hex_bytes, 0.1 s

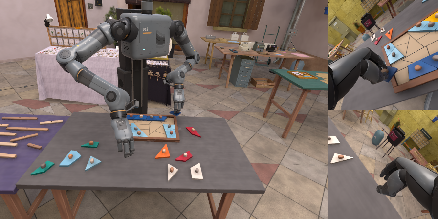R -121 527 582, -1 100 1, 40 1 -92, 27, tips 17 25 124, 25 68 125, 6 68 124, -13 40 67. L 111 583 1038, -1 100 0, -14 0 99, 8, tips 16 -36 123, 25 -61 125, 6 -60 124, -13 -42 57. Base. Camera 674, 3 49 87, 100 -6 0

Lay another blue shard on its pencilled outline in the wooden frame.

800800800800800800B7880080080080080080080080080080080080084280F80C80780264CFFF800800800800800800800800800800800800800800800
